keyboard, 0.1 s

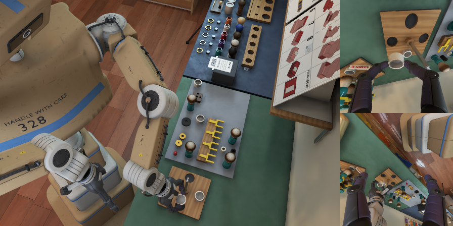R -176 878 293, 20 98 10, -46 0 89, 126, tips 0 -74 146, 0 74 147. L 64 1033 300, 43 90 2, 32 -18 93, 32, tips 0 25 145, 0 -24 146. Base. Camera 1151, 2 84 54, 100 -2 0

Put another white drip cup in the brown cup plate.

L> f15 x15
